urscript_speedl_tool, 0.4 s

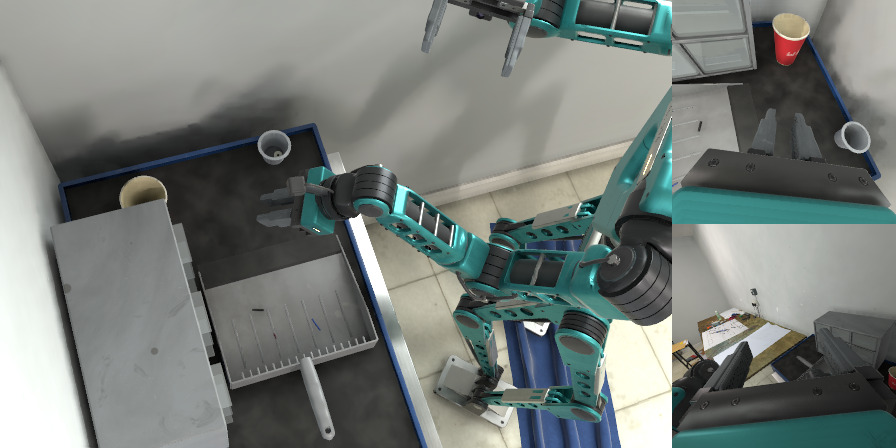R 260 898 586, -31 9 -95, -95 6 32, 94. L 24 1282 516, -72 68 10, 13 -1 99, 24. Camera 1373, 10 93 36, 99 -10 0

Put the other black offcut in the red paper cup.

speedl(in_tool([0.000, 0.000, 0.000, 0.00, 0.00, 0.00]), a=5) # right
rq_move(0) # right
speedl(in_tool([-0.031, -0.222, 0.007, 0.07, -0.12, -0.05]), a=5) # left
rq_move(189) # left
